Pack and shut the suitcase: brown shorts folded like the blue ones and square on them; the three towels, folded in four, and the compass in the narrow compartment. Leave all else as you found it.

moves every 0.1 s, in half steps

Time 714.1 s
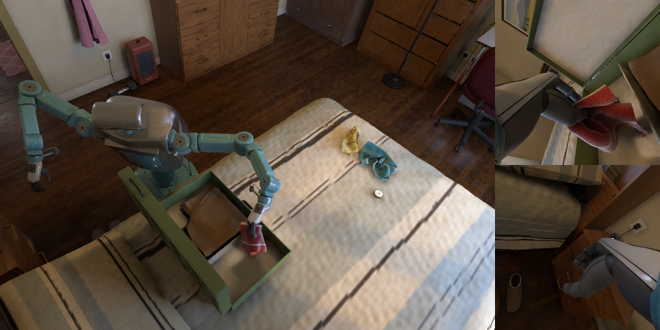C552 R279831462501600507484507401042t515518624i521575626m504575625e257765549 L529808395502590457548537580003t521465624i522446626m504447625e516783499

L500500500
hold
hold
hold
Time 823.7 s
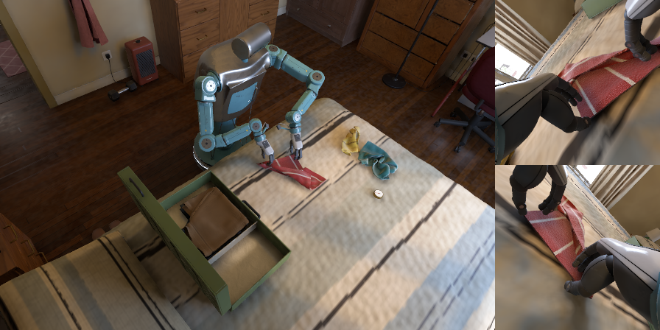C552 R553849529503600496559495419033t515523624i521571625m504571625e469825536 L593847540503600493464507593037t515479624i521427625m504427625e620780626

R485500487
R485500487500502500500
R485500487500502500500
R485500487
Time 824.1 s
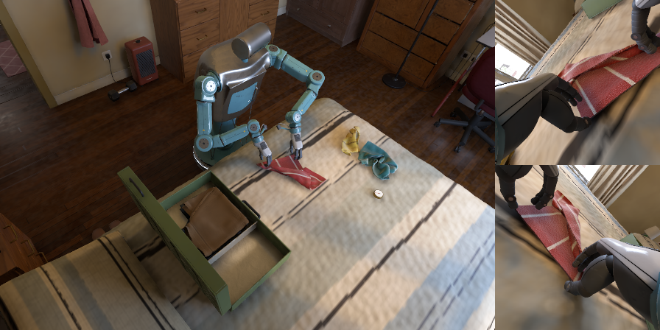C552 R549849526503600496557495418033t515523624i521571625m504571625e465825536 L593847540503600493464507593037t515479624i521427625m504427625e620780626

R485500487500502500500
R485500489500502500500e484492491
R485500489500504500500
R485500489
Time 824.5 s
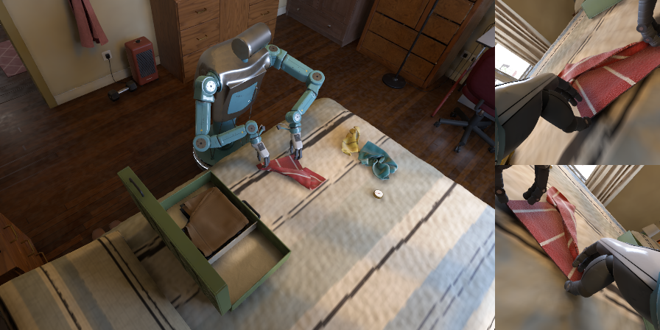C552 R546849524503600496555495417033t515523624i521571625m504571625e462824534 L593847540503600493464507593037t515479624i521427625m504427625e620780626

R487502489
R490500492
hold
R498500498
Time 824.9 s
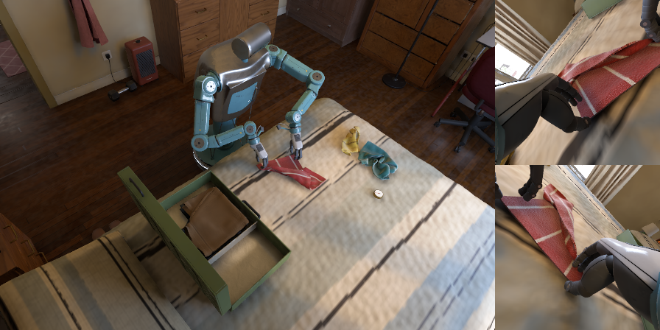C552 R544849523503600496555495417033t515523624i521571625m504571625e460823534 L593847540503600493464507593037t515479624i521427625m504427625e620780626

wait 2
L500502500
R502504500 L500506500
R502508498 L500510500
R502510498 L500510500
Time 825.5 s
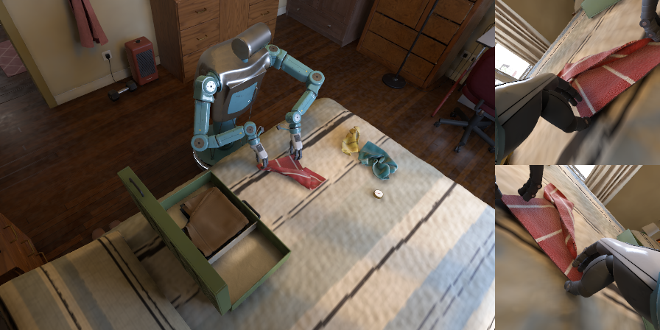C552 R544850522503600496555495417033t515523624i521571625m504571625e459823534 L593848540503600493464507593037t515479624i521427625m504427625e620781626

R502508498 L500508500
R500508500
R500506500
Rt500500501i500501501 L500502500
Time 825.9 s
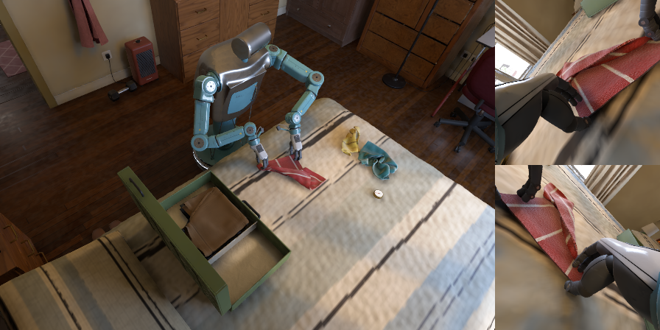C552 R545850522504600496555494417032t515523624i521570625m504570625e459823534 L593849540503600493464507593037t515479624i521427625m504427625e620782626

Rm501502501
R500504500 L500502498
Rt500499500 L500502498
Ri500502500m500502501 L500504500
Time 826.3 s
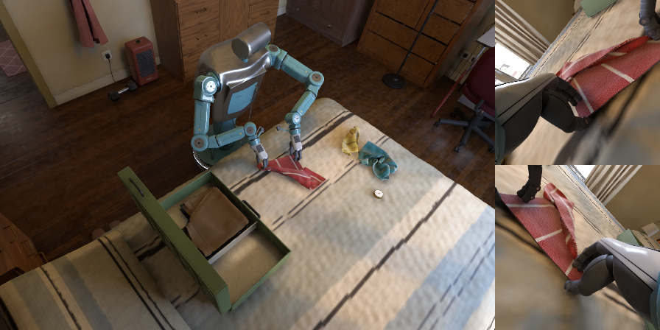C552 R545850522503600496555495417032t515523625i521570626m505570625e459823534 L593850539503600493464507593037t515479624i521427625m504427625e619782626

hold
hold
hold
Rt500505500i500496500m500496500 Lt500496500i500504500m500505500
Rm500495500
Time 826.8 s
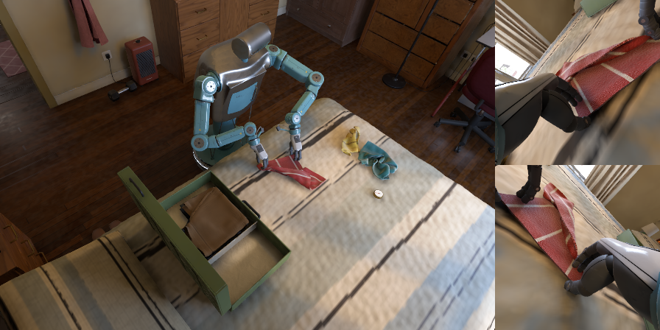C552 R545850522504600496555494417030t515525624i521569625m504569625e459823534 L593850540503600493464508593033t515477624i521429625m504429625e619782626

Rt500505500i500495500 Li500504500m500505500
Rt500504500i500494500m500495500 Lt500497500i500504500m500505500
Rt500504500i500494500m500495500 L500502500i500504500m500505500
Rt500504500i500494500m500495500 Lt500497500i500505500m500505500
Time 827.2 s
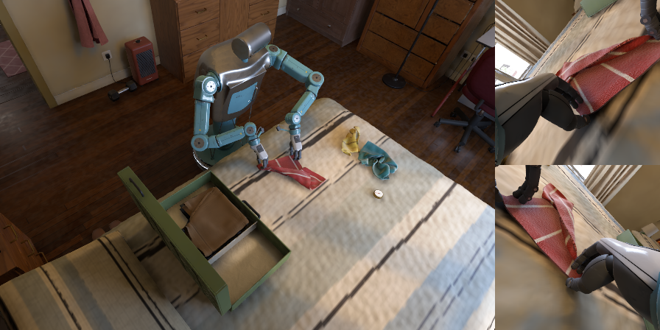C552 R545850522504600495555494417021t515529624i521565626m504566626e459823534 L593850540503600493464508593026t515474624i521432625m504434625e619782626

Rt500504500i500493500m500494500 L500504500t500497500i500505500m500505500
Rt500504500i500492499m500494499 L500504500t500497500i500505500m500505500
Rt500505500i500491499m500494500 Lt500497501i500506500m500505500
Rt500505500i500496499m500494500 Lt500497501i500506500m500506500
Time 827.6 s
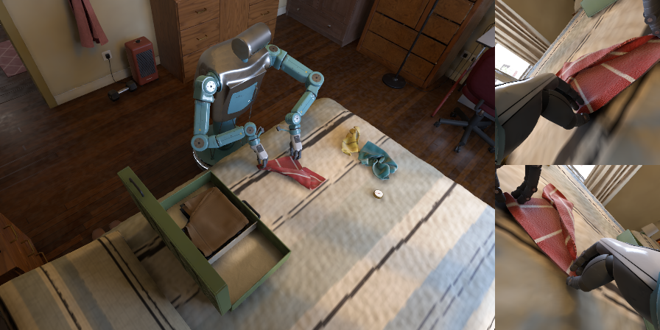C552 R545850522504600495555494417013t516532625i521560626m504561626e459823534 L594850539503600493464508593019t516471624i521436626m504439626e619782626

Rt500506499m500494499 Lt499496500i500507499m500506499
Rt499507499m500499499 Lt500494499i500507499m500506499
Rt499508499 Lt500493500i500507500m500506500
R498506502t500504499i500497499m500496499 Lt500495500i500506500m500505500
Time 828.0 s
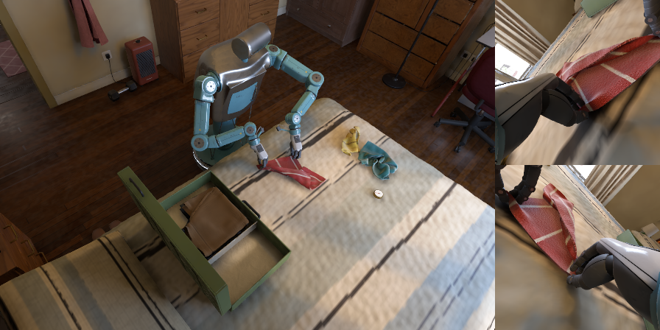C552 R545850522504600495555494417010t515535625i521559626m504561626e459823534 L594850539503600493464508593006t516465625i521443626m504445626e619782626

Rt501511496i499492497m500493498 Lt500496500i500507499m500505500
R498504500500502502500t501517494i499488496m500490497 Lt500494499i500509498m500506499
Rt501518493i499489496 Lm500506499
R500506500 Lm500501499
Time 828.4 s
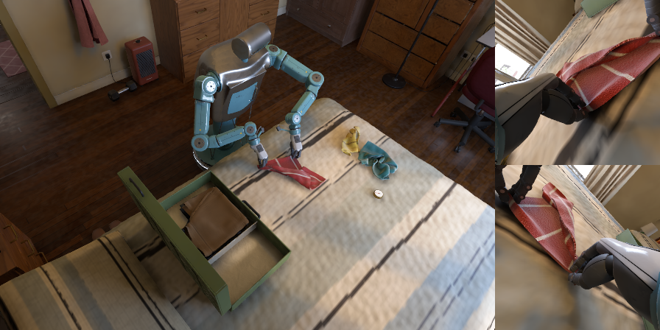C552 R545850522503600495555494416000t516540624i521556625m504553624e460823534 L594850539503600492464508593002t515465625i522447626m504448626e619782626

Ri499489496 Lt500491497i499506498m500504498
Lt501484495i498510496m501506497
Lt502479492i498514494m501508496
hold
Lt502480493
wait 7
L500506502
hold
hold
Ri500488496
hold
Rm500499500
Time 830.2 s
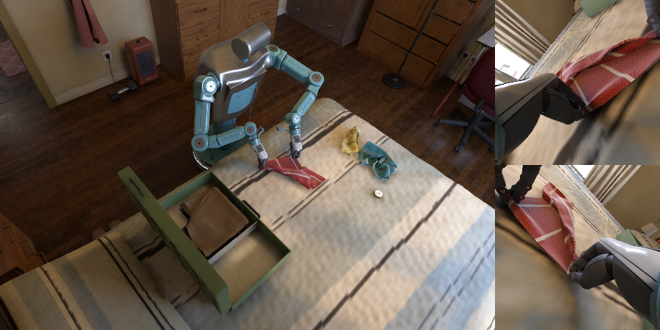C552 R545850522503600495555494416000t515545622i521552624m504552623e460824534 L593850539503600493464508593000t515463625i521448626m505449626e619782626

Rm500499499
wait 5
R500500500 L500502500
R500494500500500500500 L500496500
R502486500498500498500 L500488500500500500500
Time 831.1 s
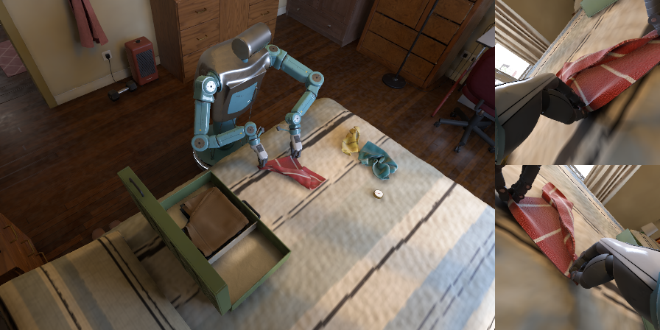C552 R545849522503600495555494416000t514546621i522552624m504552623e460823534 L593849539503600493464507593000t515463625i521448626m505449626e619782626

R502478498 L500480498498500500500
R502476498498500498500 L502476498496500498500
R502476498498500498500 L502476498
R502482498498500498500t501497503i499498501m500499502 L502482498
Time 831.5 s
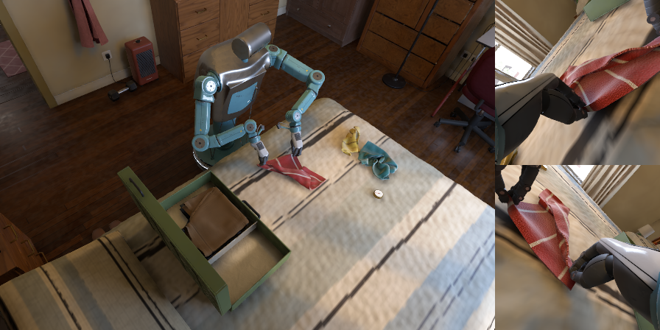C552 R545845522505600494554492416000t514546621i522552624m504552623e461823533 L594845539504600491464510593000t515463625i521448626m505449626e620780627

hold
R500498500i500496500m500498501 L500498500
Rt501502500i500495499m500499500
R500500500t501503499m500499499 L500500500
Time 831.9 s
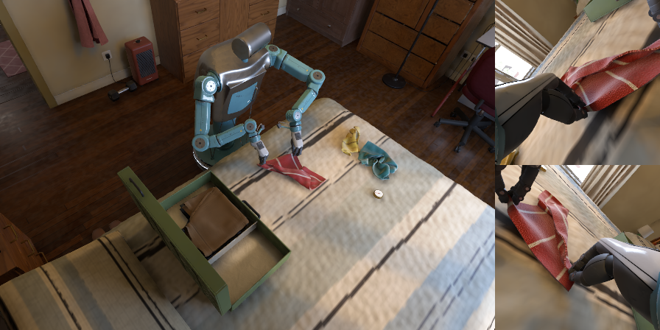C552 R545844521505600493554491417000t514542624i522551626m504551625e461822533 L594844539504600491464510593000t515463625i521448626m505449626e620779627

R500500502t501499499i499500499m500503500
R500500504500502500500t501488501i500511501m500511501
R498500508502506502500t501480501i500520501m499524503
R498500510502506502500t501481501i501523500m500517500
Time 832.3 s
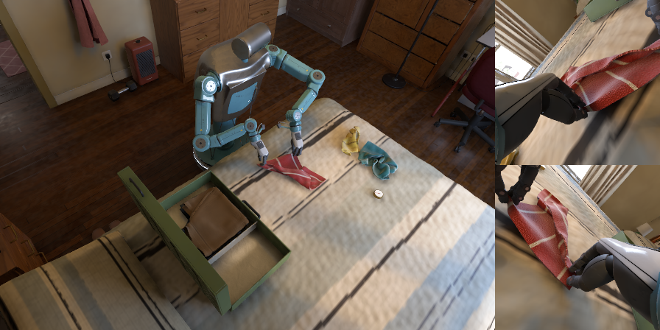C552 R545844523504600494552493415021t515529625i521562628m503567627e462823533 L594844539504600491464509593000t515463625i521448626m505449626e620779627

R498500510502506502500t500486500i500516498m501512499
R498500510502508502500t500493499i500509498m501505498
R497500512502508502500
R497500512502506500500m500502500
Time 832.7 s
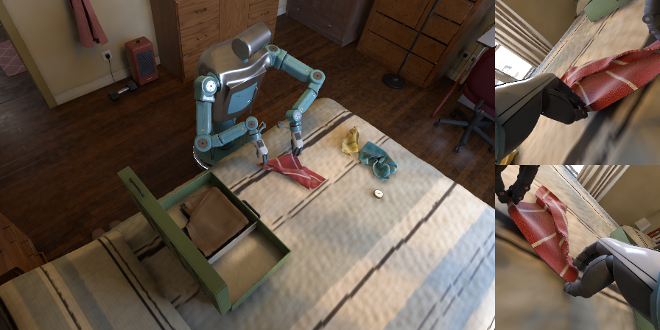C552 R544843525503600495548494413040t515520624i521575625m504574625e464824535 L594844539504600491464509593000t515463625i521448626m505449626e620779627

R498504508502506500500t500499500
R498508506502504502500
R500514504502502502500
R500518502
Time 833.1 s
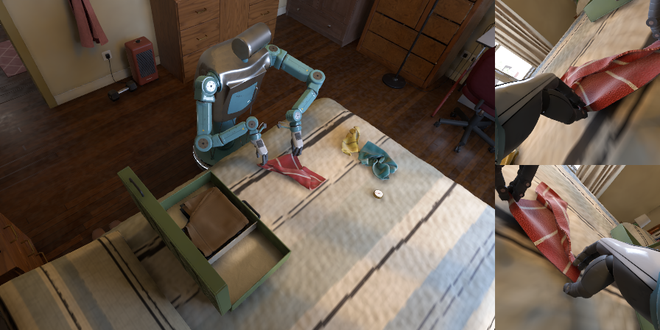C552 R544846526502600496546496411042t515518624i521575625m504575625e465825536 L594844539504600491464509593000t515463625i521448626m505449626e620779627

R500518500502500500500
R498516500
hold
R500504500
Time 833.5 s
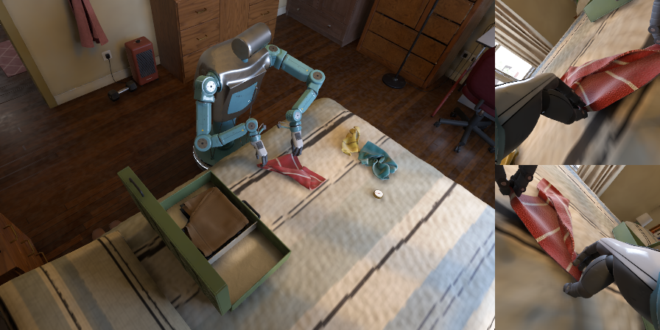C552 R544848526502600497546496411042t515518624i521575625m504575625e464826537 L594844539504600491464509593000t515463625i521448626m505449626e620780627

hold
hold
R502500494500500502500
R505500488
R507502486
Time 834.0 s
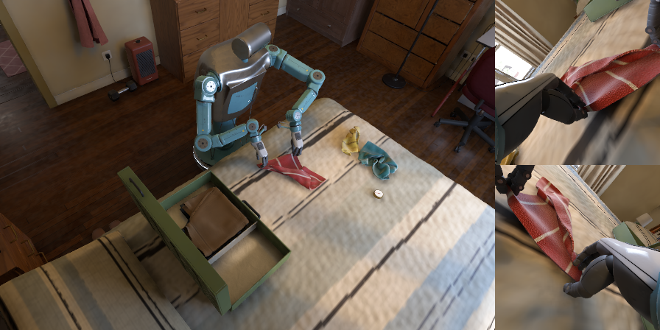C552 R544848525501600497546497411042t515518624i521575625m504575625e464826536 L594844539504600491464509593000t515463625i521448626m505449626e620779627

R507502486
R507502486500502500500
R507500486
R504500492
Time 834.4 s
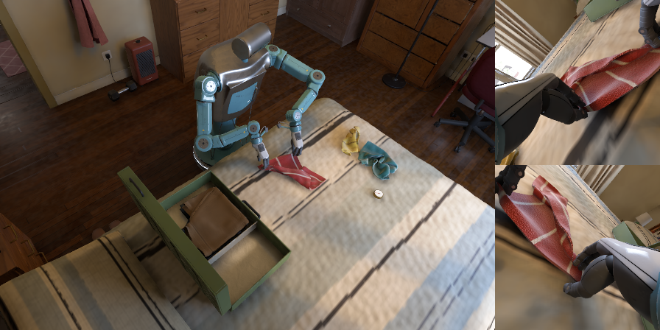C552 R546849522501600497545497411042t515518624i521575625m504575625e465825536 L594844539504600491464509593000t515463625i521448626m505449626e620780627

hold
hold
R500502500
R500508500
R500512500
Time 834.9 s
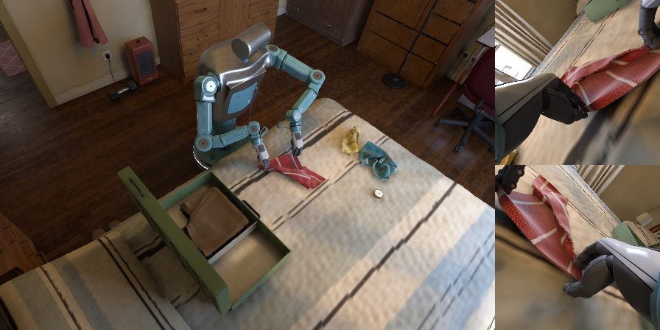C552 R546850522501600497545497411042t515518624i521575625m504575625e465825536 L594844539504600491464509593000t515463625i521448626m505449626e620779627

R500514500
R500514500
hold
hold
R498510502
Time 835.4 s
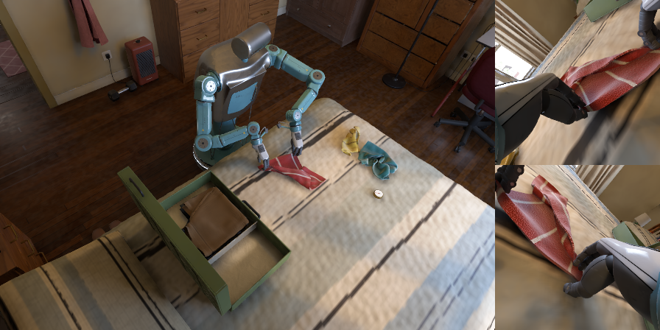C552 R546850521502600496545495411041t515518624i521574625m504575625e465825536 L594844539504600491464510593000t515463625i521448626m505449626e620780627

R498508502
Ri500501501
Rm500501501
hold
R500508500i499501501
hold
Ri500502500
Ri500502500
hold
Rt500503500i500497500m500497500
R498508500t500505500i500495500m500495500
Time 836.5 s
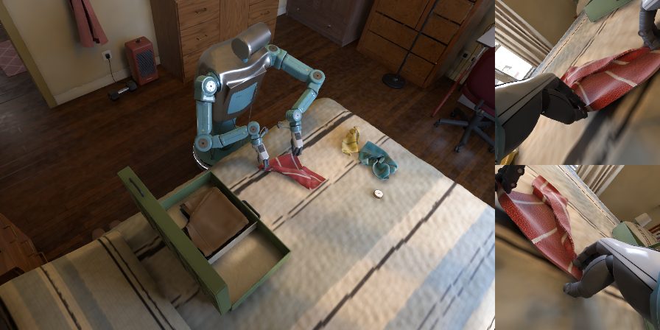C552 R546850522502600496545495411040t515519624i521574626m504575626e465825536 L594844539504600491464510593000t515463625i521448626m505449626e620780627

Rt500505500i500495500m500495500
Rt500505500i500495500m500495500
Rt500504500i500494500m500494500
Rt500504500i500494500m500494500
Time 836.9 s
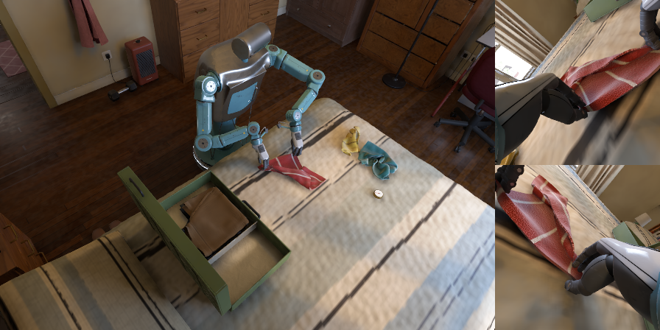C552 R546850521502600496545496411031t515524624i521570626m504571626e465825536 L594844539504600491464510593000t515463625i521448626m505449626e620780627

Rt500504500i500493500m500494500
Rt500504500i500492499m500494499
Rt500504500i500492499m500493499
Rt500504500i500492499m500494499
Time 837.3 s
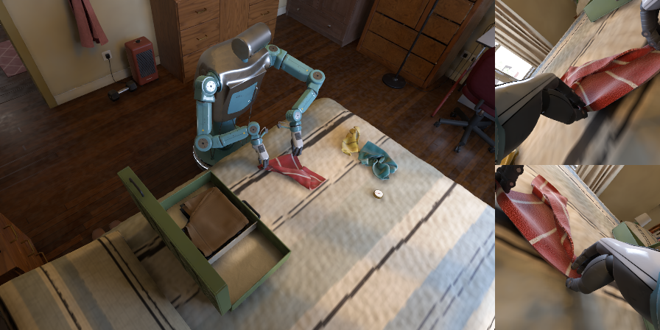C552 R546850521502600496545495411021t515529624i521565626m504565626e465825536 L594844539504600491464510593000t515463625i521448626m505449626e620780627

Rt500504500i500497500m500495500
Rt500505500i500498499m500495500
Rt500505500m500495500
Rt500506500m500494500
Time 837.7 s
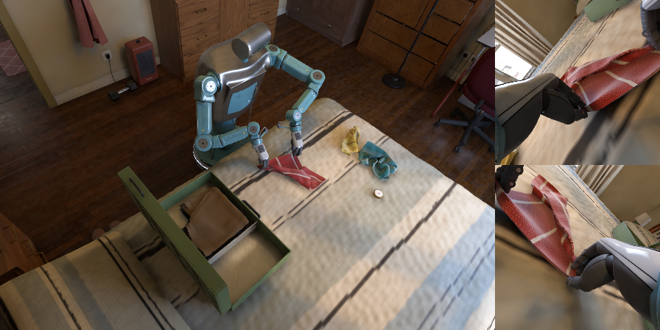C552 R546850521502600496545496411015t515532625i521564626m504560626e465825536 L594844539504600491464510593000t515463625i521448626m505449626e620780627

Rt500507499m500494499
R500510504t500508499m500499499
Rt501507498i500496499m500497498
R498508504t501513496i500492498m500495498
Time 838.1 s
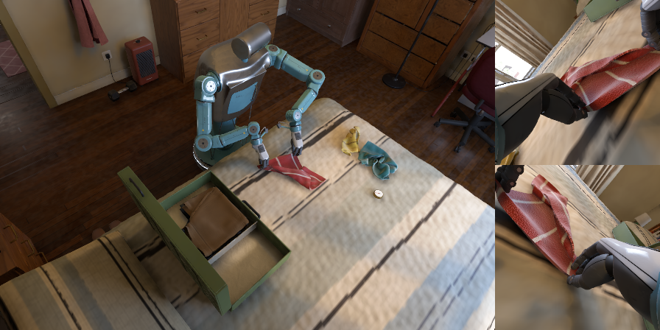C552 R546850521502600496545496411012t515535625i521565626m504558625e465825536 L594844539504600491464510593000t515463625i521448626m505449626e620779627

Rt502519493i499487496m501492497
R500508502t502519493i499486496
hold
Rt501509496i500495498
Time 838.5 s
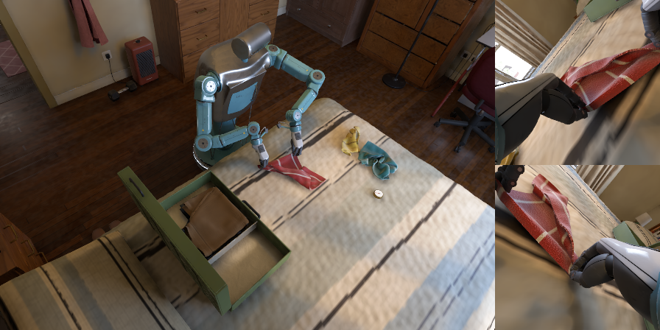C552 R546850522501600496545496411000t516546622i520554623m505556624e465825536 L594844539504600491464510593000t515463625i521448626m505449626e620780627

hold
R500508500
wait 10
R500510502
R500508502
hold
hold
hold
hold
R500500500500500500500
hold
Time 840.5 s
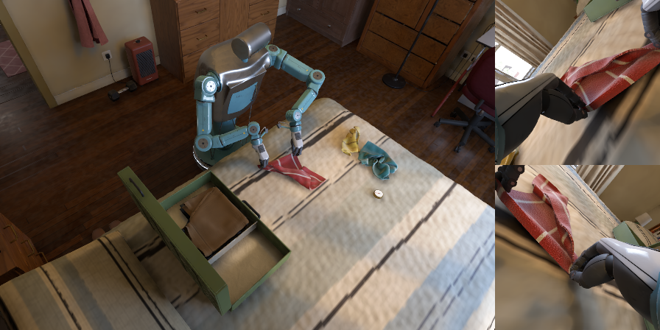C552 R546850522501600496545496411000t516546621i521555623m505555624e465825536 L594844539504600491464510593000t515463625i521448626m505449626e620780627

R500494500498500500500
R498486502498498498500
R500482502496498498500
R500484500496500498500
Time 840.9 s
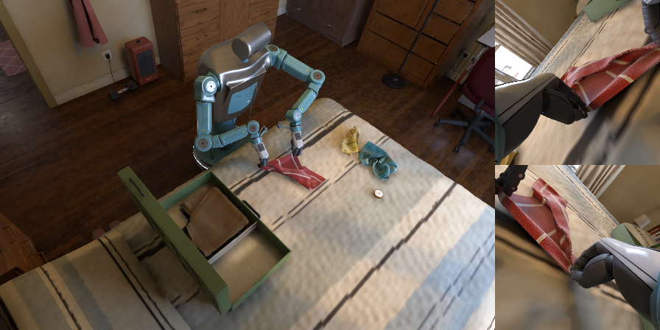C552 R546848522502600495546495411000t516546621i521556623m505555624e465825536 L594844539504600491464509593000t515463625i521448626m505449626e620779627

R500482500496500498500
R500482500496500498500
R500486500
R500490500498500498500
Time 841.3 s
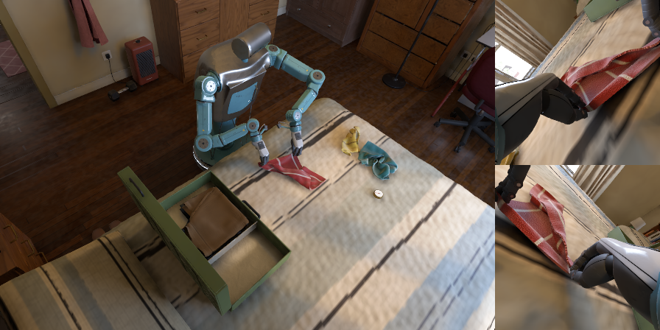C552 R546845522504600492546491411000t516546621i521556623m505555624e465825535 L594844539504600491464510593000t515463625i521448626m505449626e620779627

hold
hold
R500500500
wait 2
R502492498 L502492498
R506482494498500500500 L504482496498500500500
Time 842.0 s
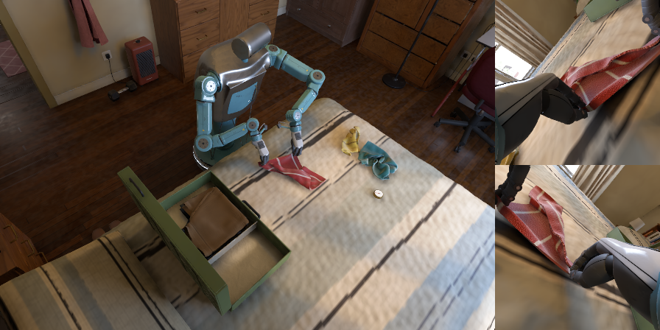C552 R546843521505600491546490411000t516546621i521556623m505555624e465825535 L594843539504600491464509593000t515463625i521448626m505449626e620779627

R508470490496498500500 L506470496496500498500
R511464489496498498500 L508464494496500498500
R513462489 L508462494496500498500
R513462487496500498500 L508462494496500500500
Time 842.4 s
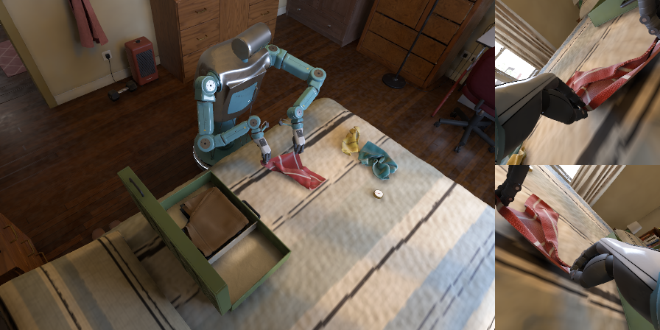C552 R548837520506599489546488412000t516546621i521556623m505555624e469822533 L595837538505599489465512593000t515463625i521448626m505449626e621776628

R513462487 L508460492496500500500
R511462489496500498500 L506460492496500498500e504476502
R513462489496498498500 L506462494496500498500e502474500
R513462489496498498500 L508462494
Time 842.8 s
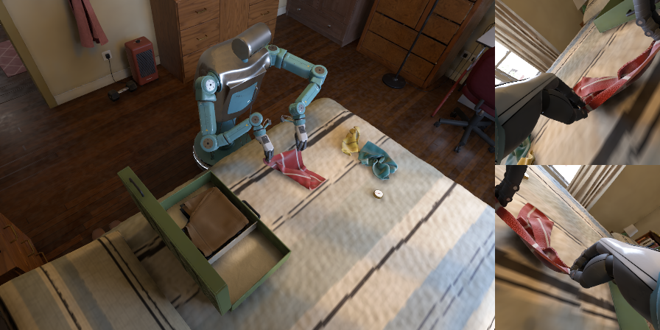C552 R551829517507599487546485413000t516546621i521556623m505555624e473820531 L597829536506599486465515592000t515463625i521448626m505449626e622772628

R513460489496498498500 L508462494496500500500
R513462489496498498500e519478483 L508462494496498498500
R515462489496496498500 L508462494496498498500
R515462487496494498500 L510462495496498498500
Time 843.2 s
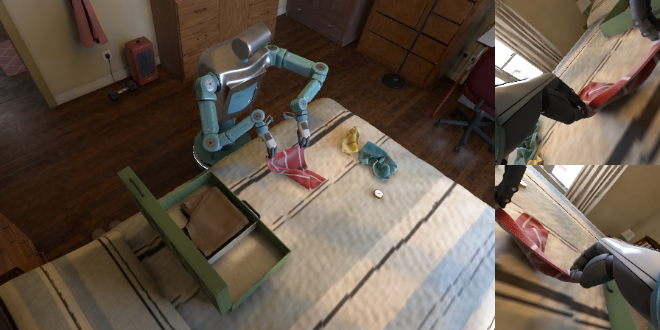C552 R553821514509598484547482414000t516546621i521556623m505555624e477815527 L599821535507598483464518592000t515463625i521448626m505449626e623768629

R515462487496492498500 L512462497496498498500
R515462489496492498500 L510462496496498498500
R515462489496492498500 L510462496496498500500
R515462489498494498500 L510464496496496500500e502478504
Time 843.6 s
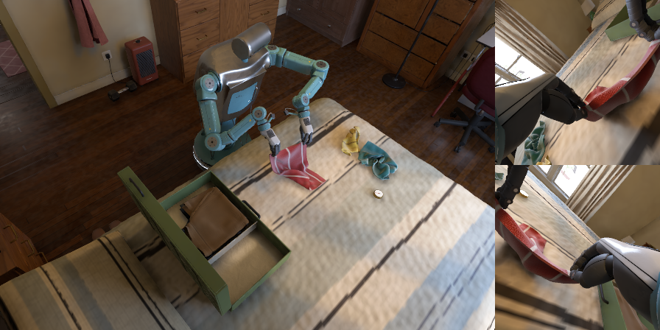C552 R557812512511598482552479417000t516546621i521556623m505554624e481811525 L601813534508598481463521591000t515463625i521448626m505449626e623765630

R515464489498494498500 L512462497496496498500
R515462489496494498500 L510462496496498498500
R515462489496492498500 L510462496496498498500
R515462489496492498500 L510462496496498498500
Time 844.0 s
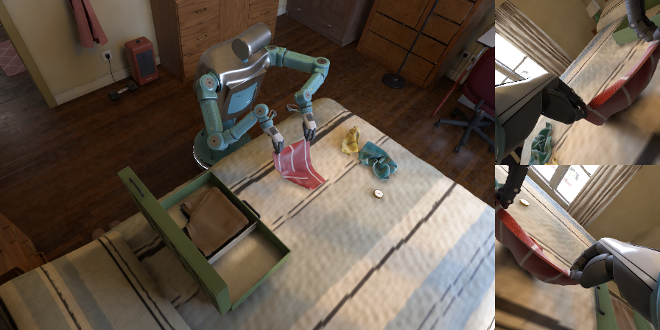C552 R560803509514597480556476421000t516546621i521556623m505554624e484807523 L603804533510597478461524589000t515463625i521448626m505449626e624761631

R513462487496492496500 L510462496496498498500
R515462489496494496500 L510462496496498500500
R515464489496494498500 L510462496496498500500
R515464489496494498500 L512462497496498498500
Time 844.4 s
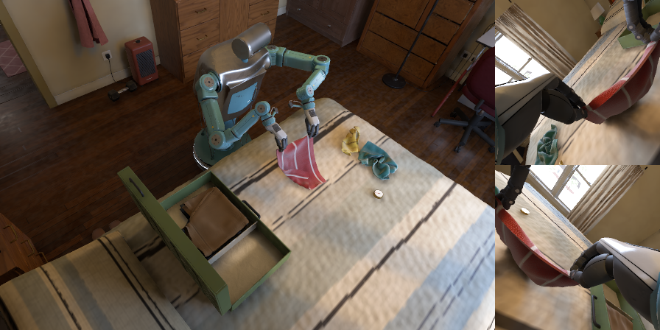C552 R564795506517596478559473424000t516546621i521556623m505554624e487803521 L606795532511596475460527588000t515463625i521448626m505449626e624758632

R513462489496492498500 L510462498496498498500e498478504
R512460491498492498500 L508462498496496498500e498476504
R512460493498494498500 L508460500
R512460495498494496500 L506462502498498498500
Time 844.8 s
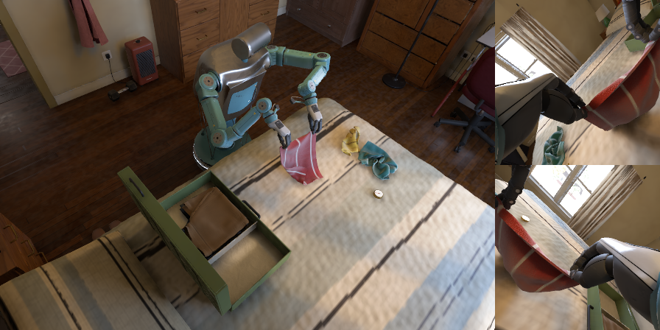C552 R566787504519596478563471428000t516546621i521556623m505554624e490798520 L608787532513595473459530586000t515463625i521447626m505449626e623753632

R510458495496494496500 L506458502496498498500
R508460494496494498500e506472490 L504460502496496498500
R510460495496494498500 L506460502
R510460495498494498500 L504460502496498500500
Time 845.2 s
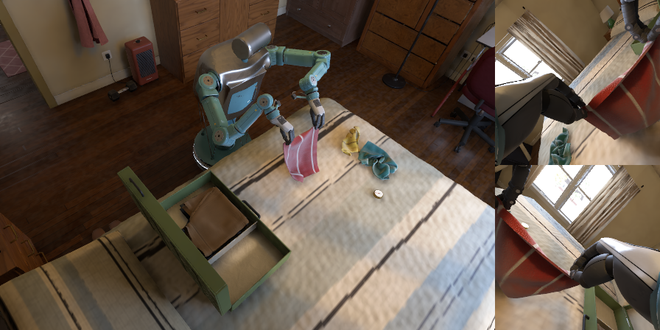C552 R569778503522595476565468432000t516546621i521556623m505554624e492792518 L609779532515595471457532584000t515463625i521447626m505449626e623750633

R510460495498494498500 L504460502496498498500
R510460495498494498500 L506460502496496498500
R510458495498494496500 L506458502e494474504
R510458495496494496500 L504458502498498498500
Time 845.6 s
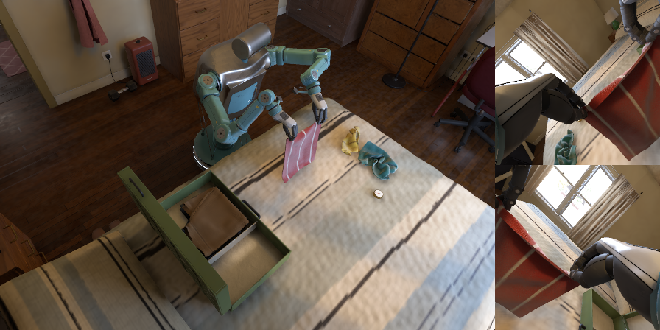C552 R571770502525594476568466435000t516546621i521556623m505554624e495787517 L610770533516594469456535583000t515463625i521448626m505449626e622746634

R510460495496494496500 L504458502496498498500
R510462495498494498500 L504462502496498498500
R508468496498494498500 L506468502
R506474498 L504476502498498500500
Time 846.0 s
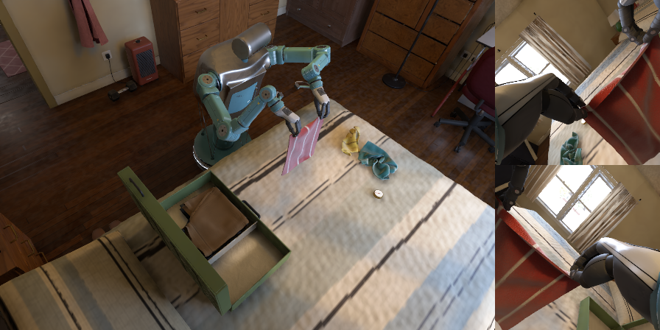C552 R573762501527593476570463439000t516546621i521556623m505554624e497782517 L611762533518593468455537582000t515463625i521448626m505449626e621742634

R504486498 L500486500
hold
L500500500
hold
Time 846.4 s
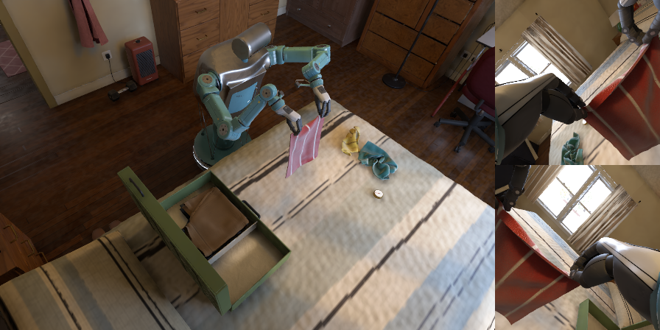C552 R574760500528593475570463439000t516546621i521556623m505554624e498780517 L611760533518593467455537581000t515463625i521448626m505449626e621742634

hold
hold
hold
hold
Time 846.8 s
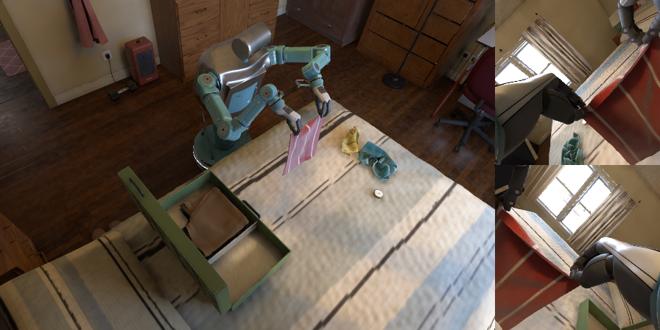C552 R574760500528593475570463439000t516546621i521556623m505554624e498780517 L611760533518593467455537581000t515463625i521448626m505449626e621742634

hold
hold
hold
hold
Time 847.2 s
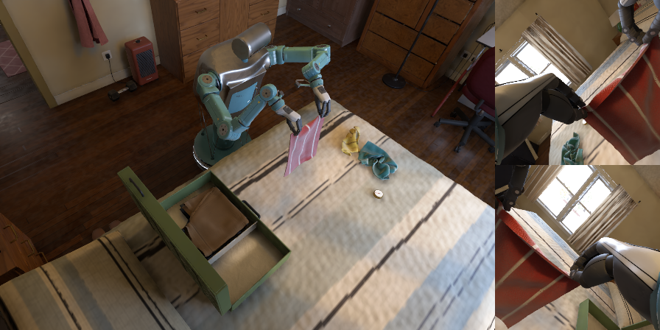C552 R574760500528593475570463439000t516546621i521556623m505554624e498780517 L611760533518593467455537581000t515463625i521448626m505449626e621742634

hold
hold
hold
hold
